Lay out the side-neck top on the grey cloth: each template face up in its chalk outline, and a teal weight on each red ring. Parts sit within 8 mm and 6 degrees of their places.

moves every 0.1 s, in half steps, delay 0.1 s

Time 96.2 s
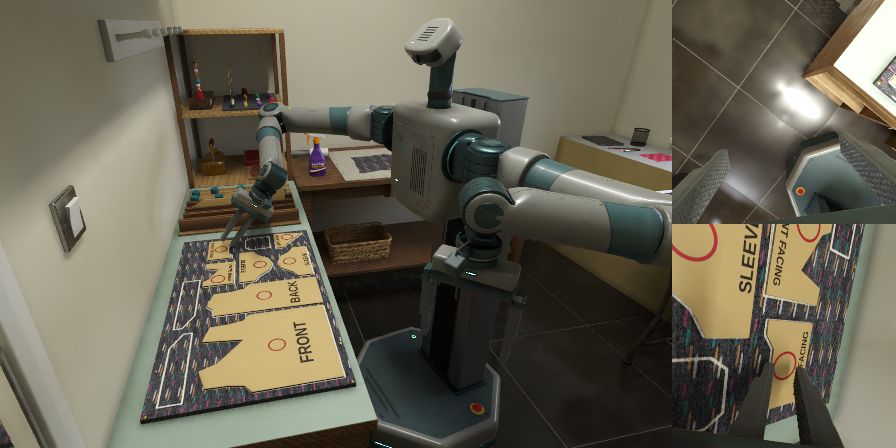C526 R411660547440579488423439484024e444579636 L555630393500600500415500553128e639574386

Re499486502
hold
hold
hold
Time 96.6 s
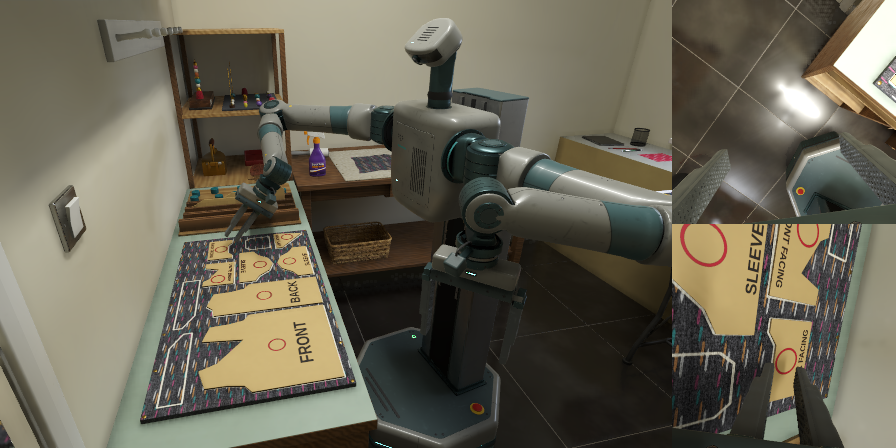C526 R414657548440579488423439484024e445577636 L555630392500600500415500553128e639574386

R504496514505496497500
R508496528511490493500
R515492559519478485500
R523488589526466477500
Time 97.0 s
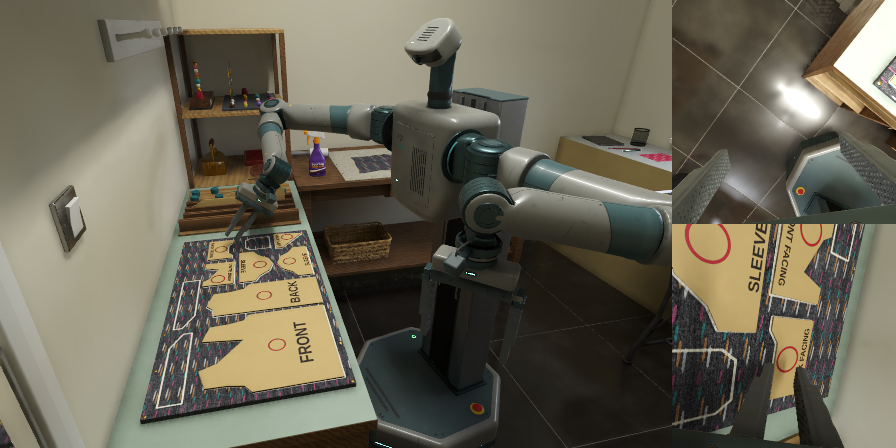C526 R414656549441580489422440481024e445576637 L555630392500600500415500553128e639574386

R531482625535452469500
R540480648539440462505
R543478660538434457500
R546476661534430456500
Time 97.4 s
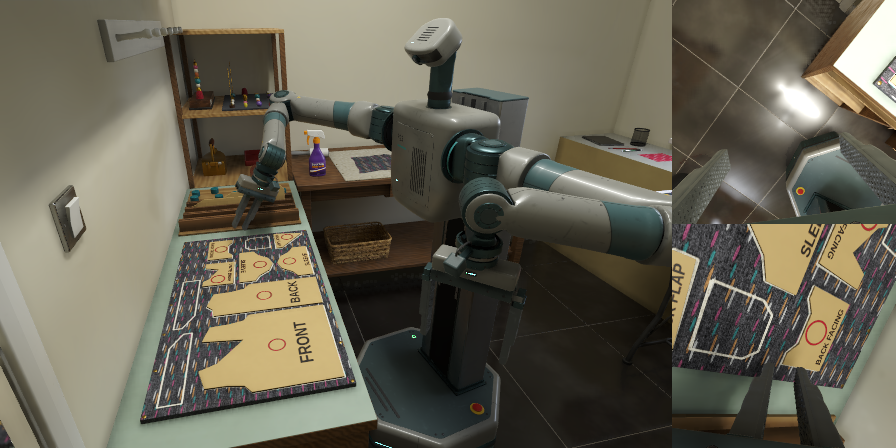C526 R418654565455589492422457455029e454570653 L555630393500600500415500553128e639574386

R546474661529426459500e600492604
R545474665526422462500
R545472673523418465500
R546470682520414470500
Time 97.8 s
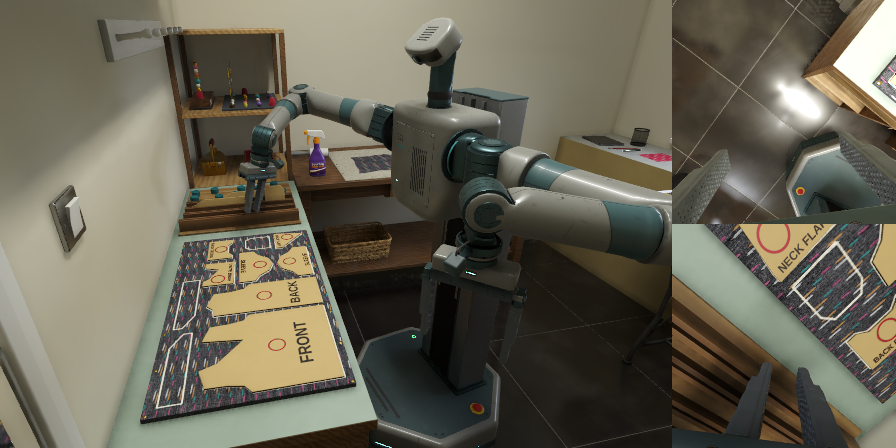C526 R425651590479598495439483423029e470568671 L555630393500600500415500553128e639574386

R545468688517412474500
R543468685512412481500
R540470676509416486500
R536474655507426490500e602554548
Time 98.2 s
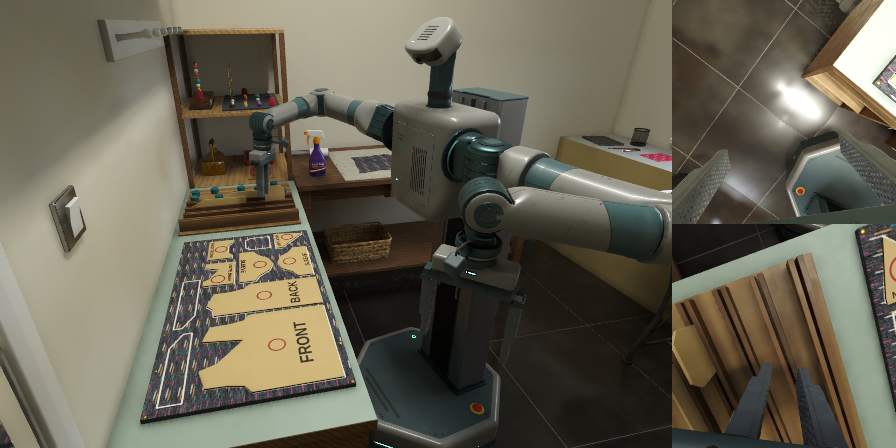C526 R431646618495600498479497402029e489575685 L555630393500600500415500553128e639574386

R529478628504440493500e578546532
R521484594504456495500e554536521
R512488562503472497500
R508492536504484499500
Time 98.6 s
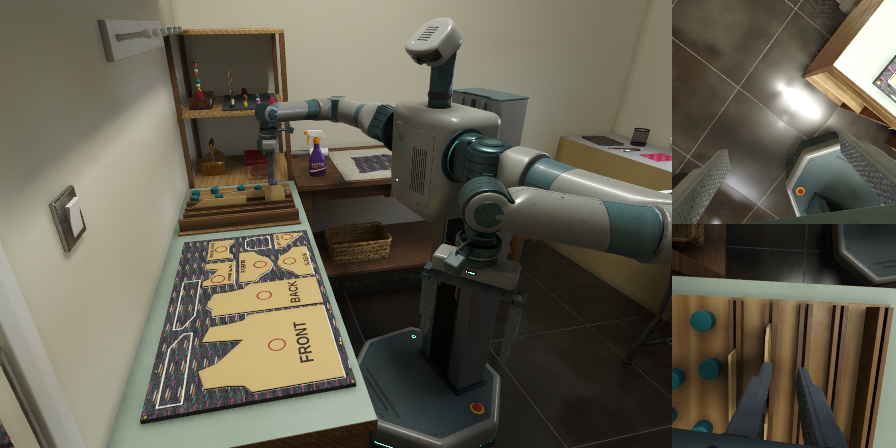C526 R436643639500600498514499401029e504582691 L555630393500600500415500553128e639574386

hold
hold
hold
R501500503500500500500
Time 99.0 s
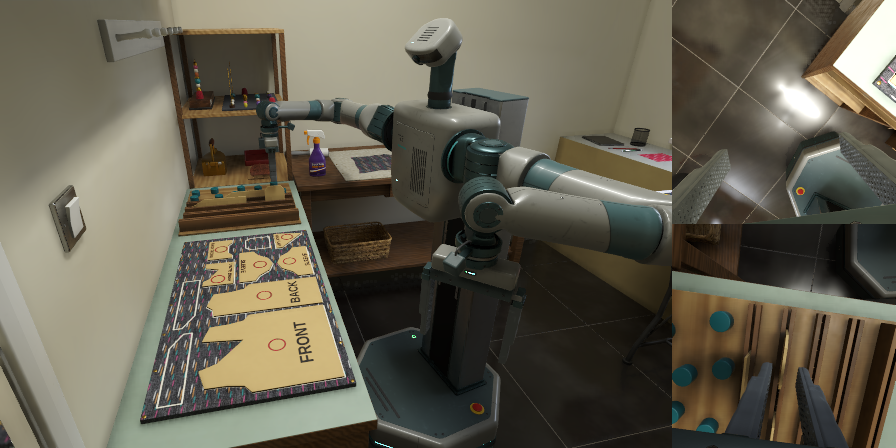C526 R437642644500600500521500402029e506584692 L555630393500600500415500553128e639575386

hold
hold
R502508501
R502522501
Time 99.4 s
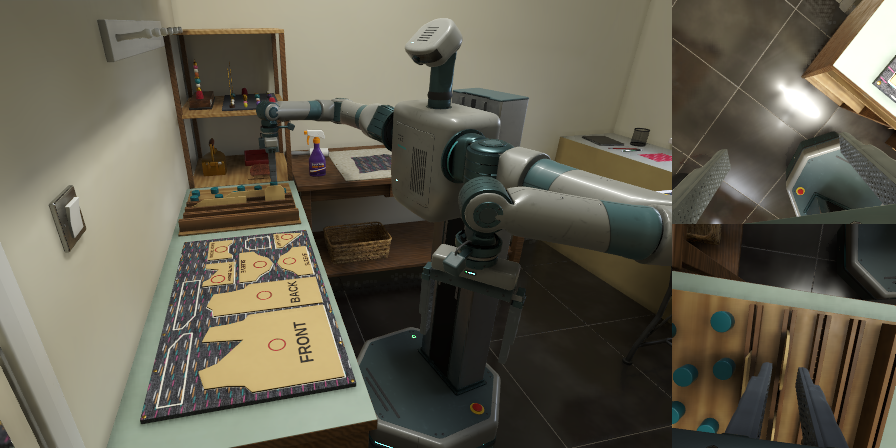C526 R437642644500600500521500402029e506584692 L555630393500600500415500553128e639575386

R502548501
R502570501
R502582501
R502582501
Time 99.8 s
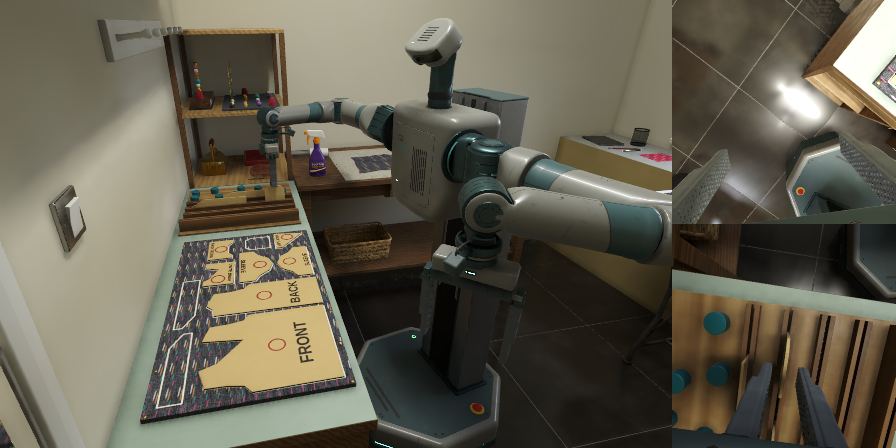C526 R437650644500600500521500402029e506584692 L555630393500600500415500553128e639575386

R502566501
R502546501
R500526500
hold
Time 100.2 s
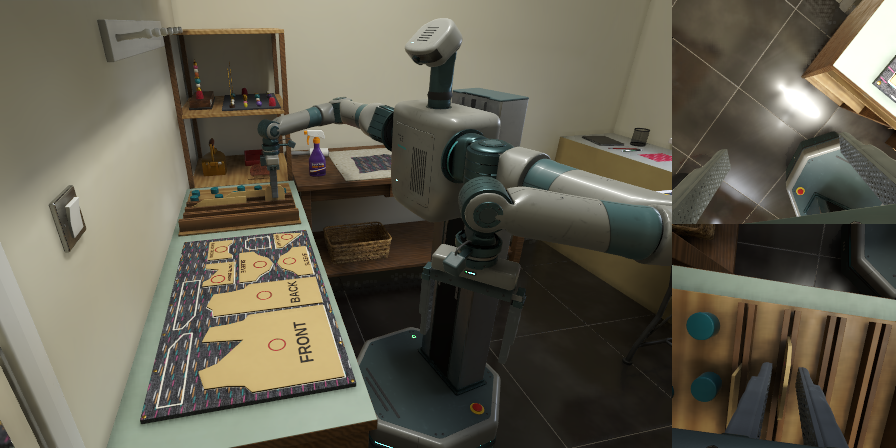C526 R437660644500600500521500402029e506584692 L555630393500600500415500553128e639575386

hold
hold
hold
R502498501500500500471
hold
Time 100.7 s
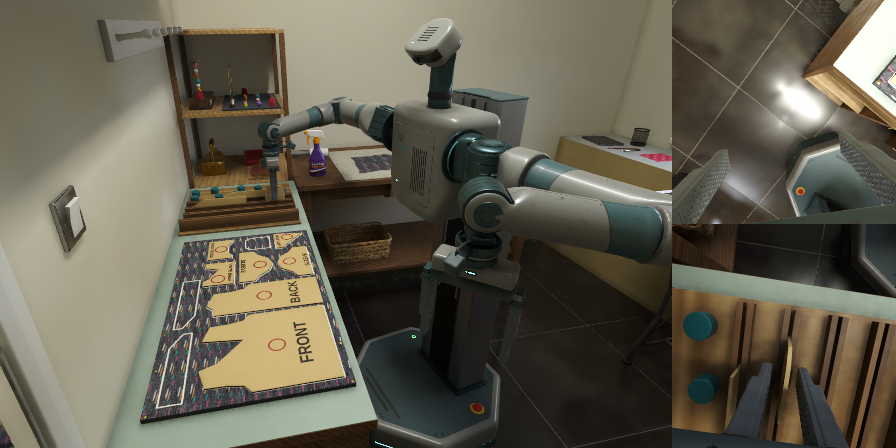C526 R437661644500600500521500402029e506583692 L555630393500600500415500553128e639575386

hold
hold
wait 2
R502484501
R502466501
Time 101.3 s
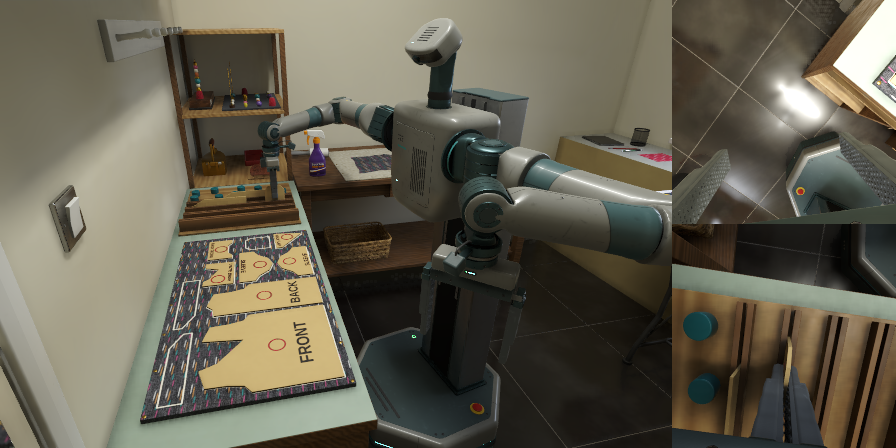C526 R437661644500600500521500402003e506583692 L555630393500600500415500553128e639575386

R502434501e501506498
R501406496500502500500e498504499
R503392482500510500500
R505398464500520500500
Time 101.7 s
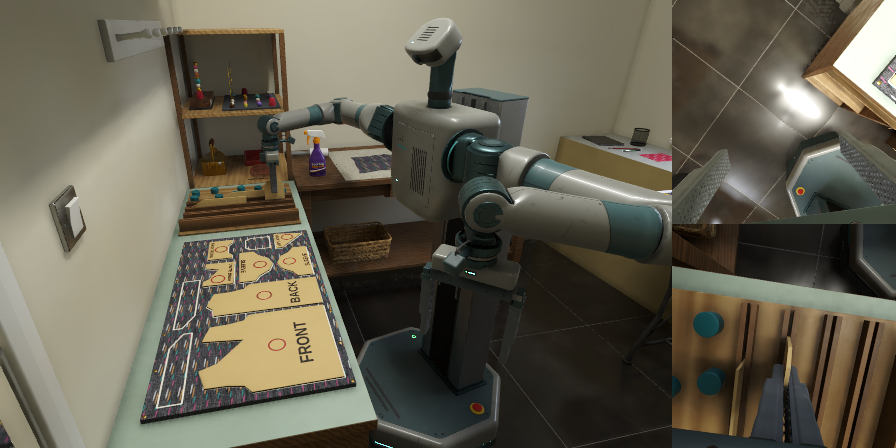C526 R437653644500600500520500402003e506584692 L555630393500600500415500553128e639574386

R507418435503534499500
R507444410505548497500
R510474380508562496500
R511498357510576495500
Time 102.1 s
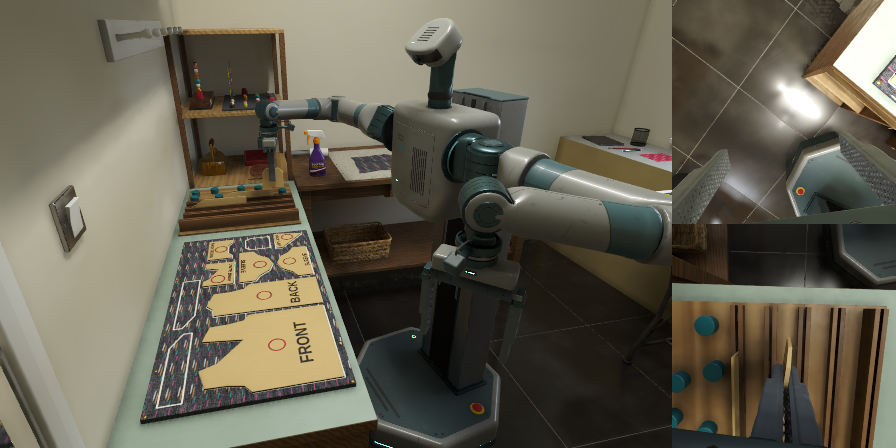C526 R437639636500600501506501400003e501581690 L555630393500600500415500553128e639575386

R512516338515584492500e356418411
R511526330519590487500e336418382
R510530327523592480500e325418349
R508534327527592475500e328432325
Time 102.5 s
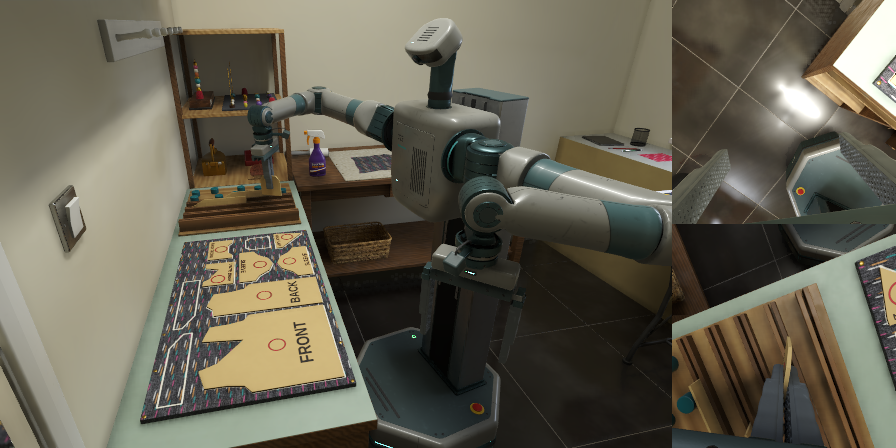C526 R438640613506600508465509407003e480569679 L555630393500600500415500553128e639575386

R507536328531592468500e338452305
R504536332534588464500e356478296
R503534342535584461500e379502301
R501532354533576460500e404520315
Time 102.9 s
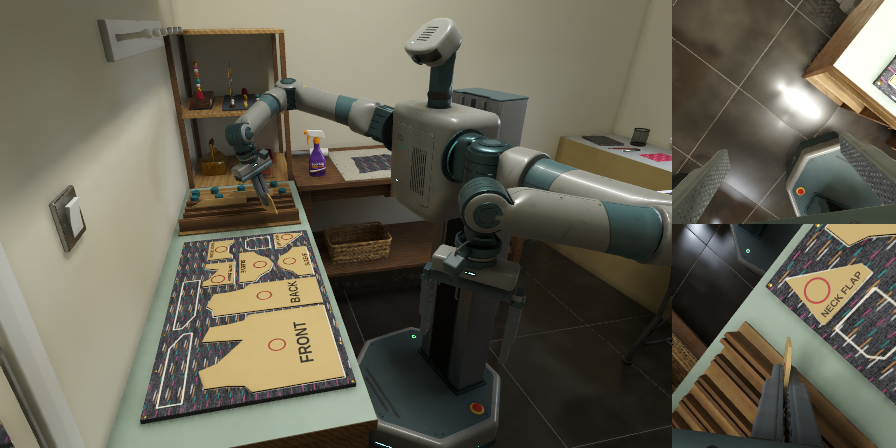C526 R439646586528595516429531437003e454560651 L555630393500600500415500553128e639574386

R501528375526564462500e430532347
R502524400520552469500
R501516429513538477500
R502512454509526484500
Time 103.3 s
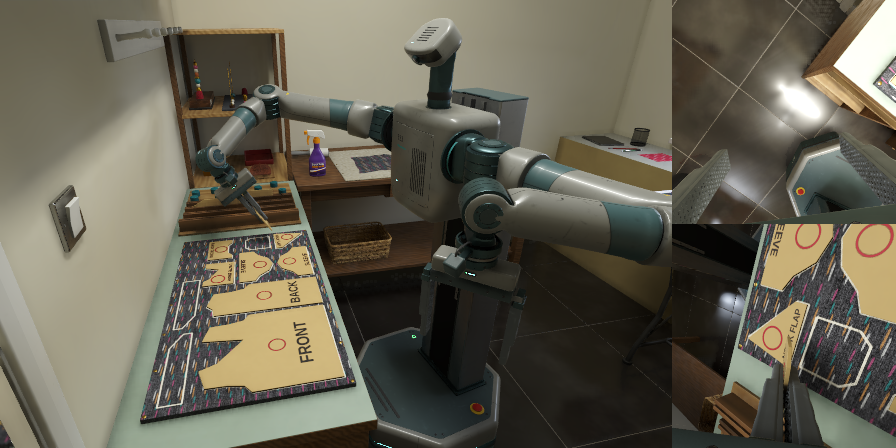C526 R438651565553584516421555472003e441564625 L555630392500600500415500553128e639574386

R501506475
hold
hold
hold
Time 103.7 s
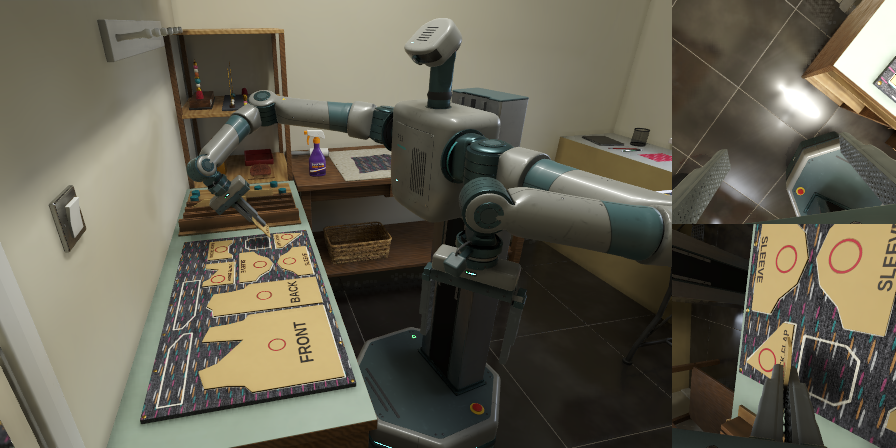C526 R438652559560579513423561484003e439567618 L555630392500600500415500553128e639574386

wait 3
R499498504
hold
hold
R501500504
hold
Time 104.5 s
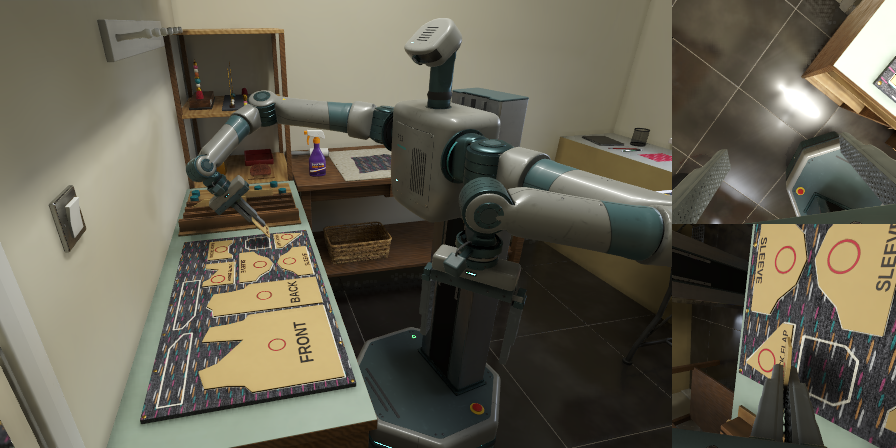C526 R438652559560579513423561484003e439567618 L555630392500600500415500553128e639574386

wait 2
R501506503
R501516503
R501532503
R501544503
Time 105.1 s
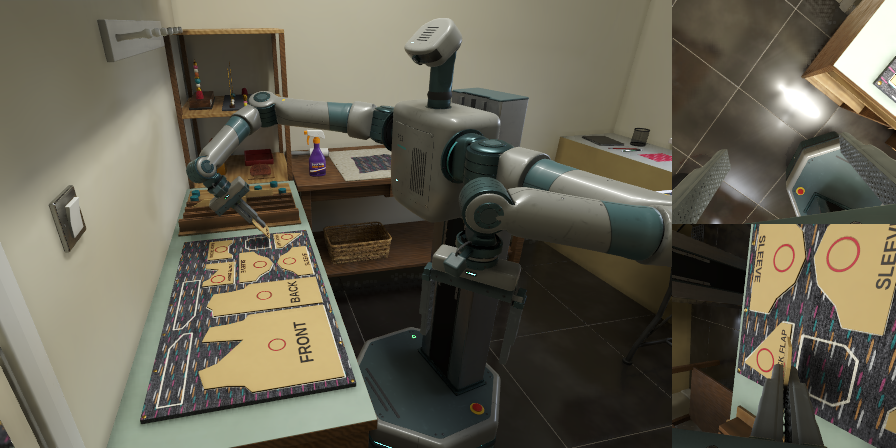C526 R438654559560579513423561484003e439568618 L555630392500600500415500553128e639574386

R501544503
R501536503e495520488
Re497508489 Le495500496
R500510500500502500524
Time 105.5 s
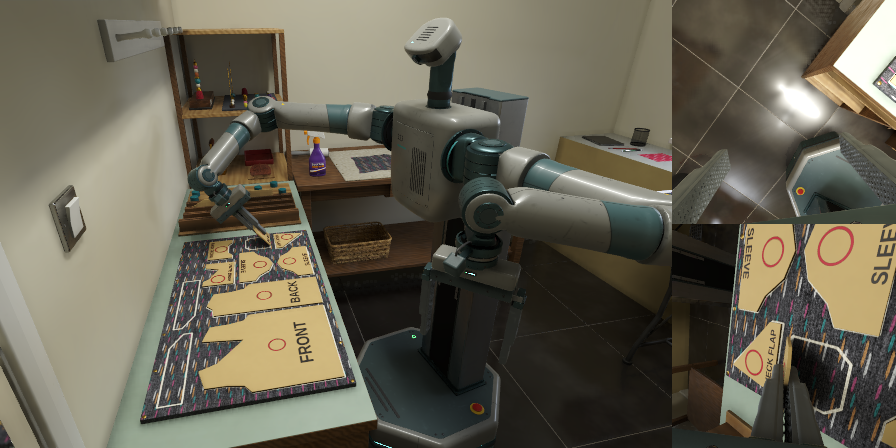C526 R438660559560579513423562484003e438572617 L555630392500600500415500553128e639574386

hold
hold
R501498503
R501498503
R493498502
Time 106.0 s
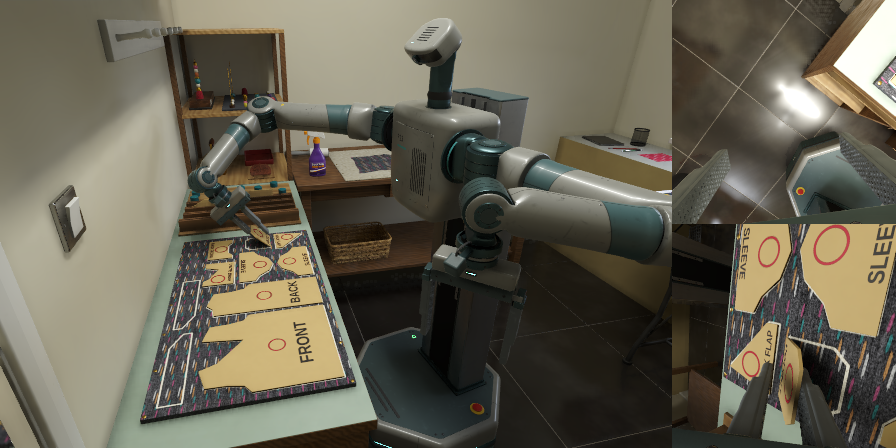C526 R438661559560579512423562484027e438572617 L555630392500600500415500553128e639574386

R482500498
R462502494
R447502490
R437502487
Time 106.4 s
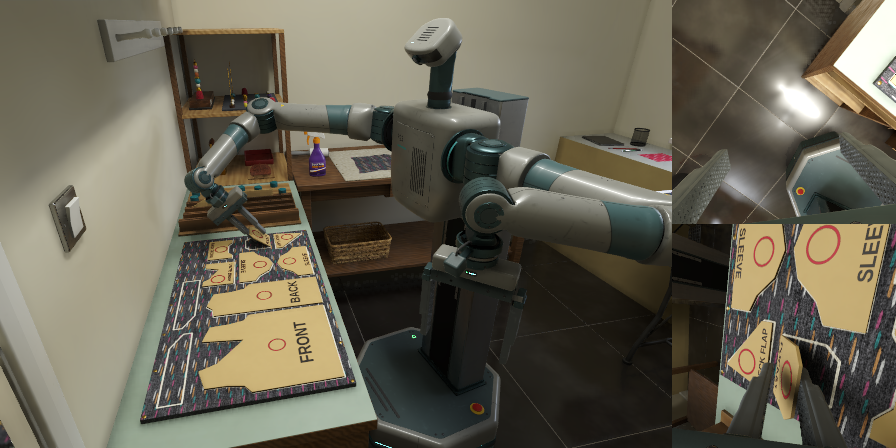C526 R435661559561579512423562484027e437572615 L555630393500600500415500553128e639574386

R435496486e490512445
R438486489e491504447
R447472490
R460468494
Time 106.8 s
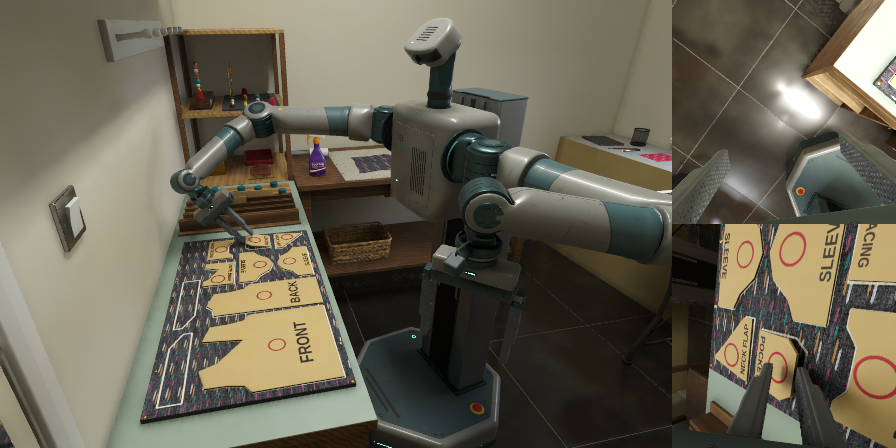C526 R425661556561578512423562484027e436574608 L555630392500600500415500553128e639574386

R472470496
R485480500
R494488500
hold
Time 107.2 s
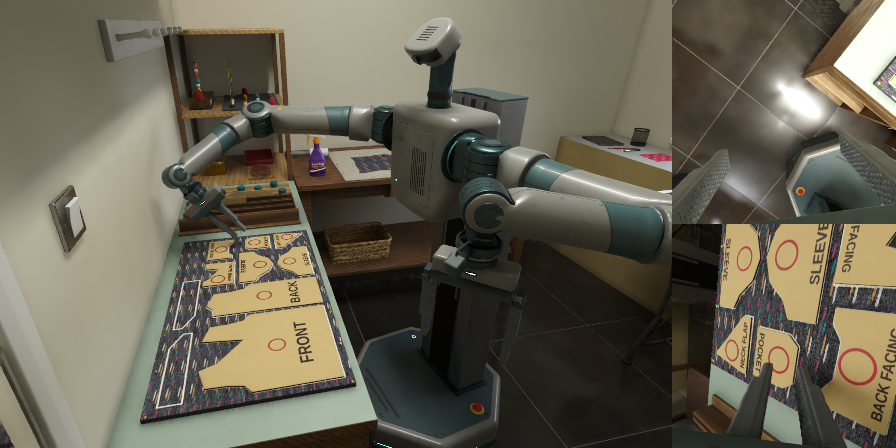C526 R420657555561579512423562484027e435573604 L555630392500600500415500553128e639574386

hold
hold
R496498511503504503500
R490496524506510508500
R478492550512522514500
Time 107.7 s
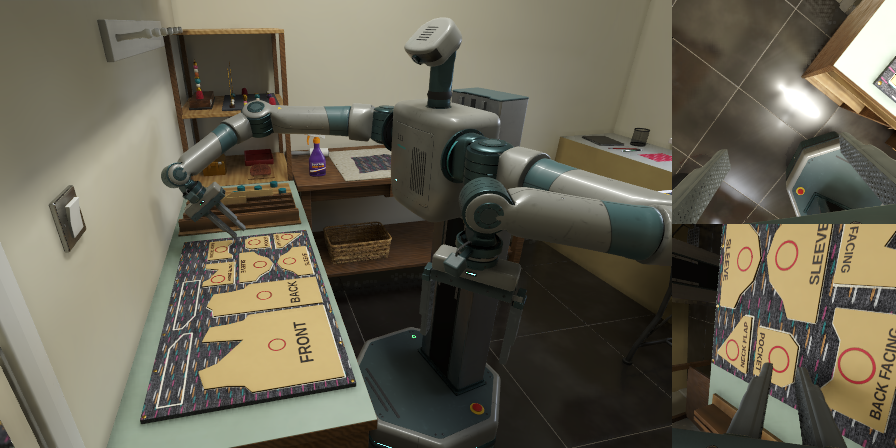C526 R420656555560579512423562485027e435573604 L555630392500600500415500553128e639574386

R467488573518534522500e511468560
R454484603526550531500e518456583
R441482628531562537503
R434478647533574542500e539468625
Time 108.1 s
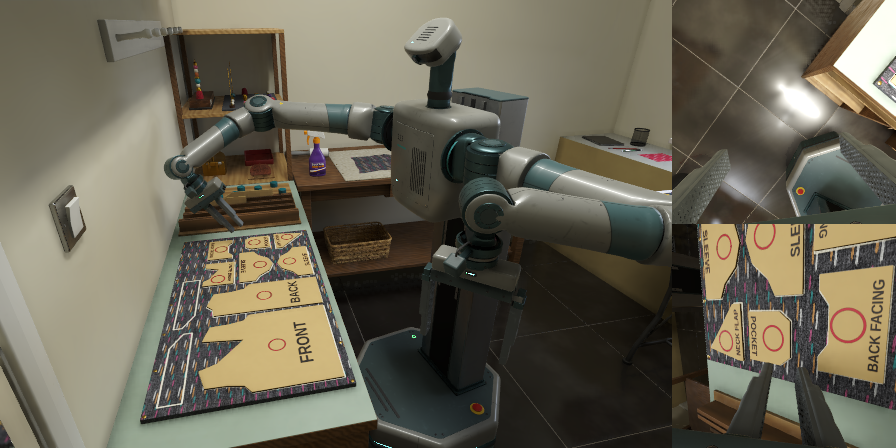C526 R415655565554584511416554502027e437569613 L555630392500600500415500553128e639574386

R428476660532580545500e547472632
R424474665528586546500e556482637
R421474666524588545500e562490630
R421474666519592546500
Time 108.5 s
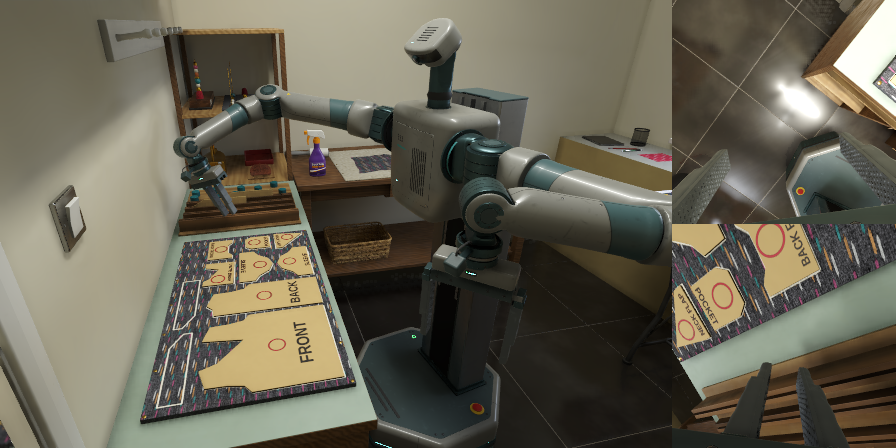C526 R404651588537593507416530545030e444563633 L555630393500600500415500553128e639575386

R422474664516592545500
R427476655510588541500
R435482643506582535500
R444492621503568530500e542506559
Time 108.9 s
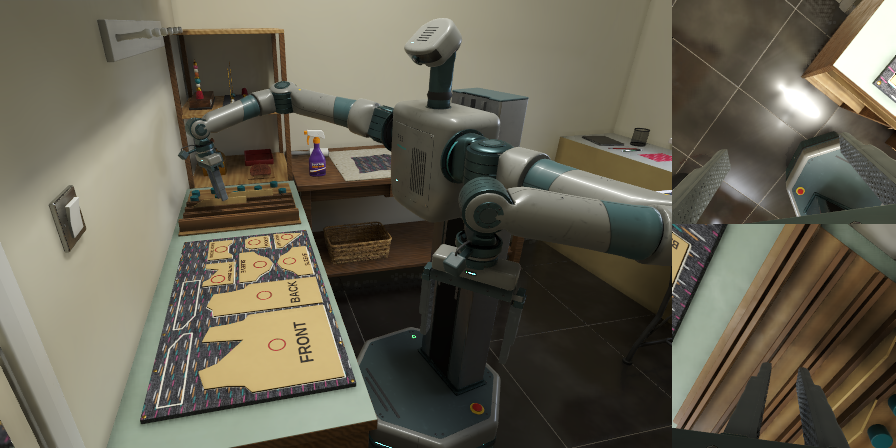C526 R392648613516599503444507582030e454563651 L555630393500600500415500553128e639575386

R455502597501556525500e531506543
R469512568500538519500
R480516544500524513500
R490516524500514506500
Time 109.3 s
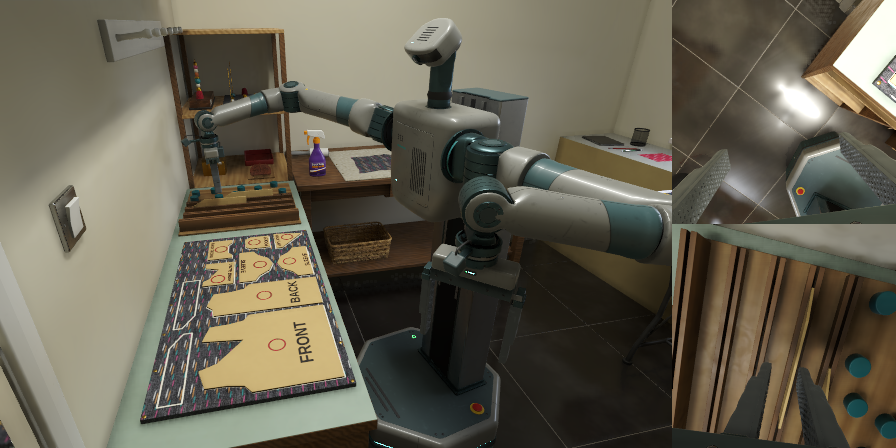C526 R384648630503600500474501596030e460564660 L555630393500600500415500553128e639575386

R496514511
hold
R502504501
hold
